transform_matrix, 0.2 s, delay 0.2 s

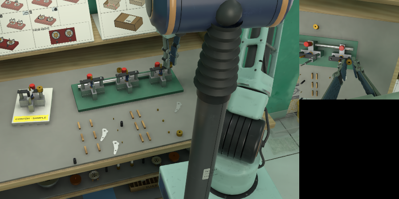R 568 -2 105, 0 0 -100, 43 -90 -1, 19. Camera -565 379 979, 72 -20 -66, -24 -97 2
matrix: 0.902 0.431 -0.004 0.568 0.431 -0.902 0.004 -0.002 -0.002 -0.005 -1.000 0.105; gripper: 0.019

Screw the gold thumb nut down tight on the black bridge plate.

matrix: 0.882 -0.472 -0.007 0.568 -0.472 -0.882 0.005 -0.002 -0.008 -0.001 -1.000 0.105; gripper: 0.014
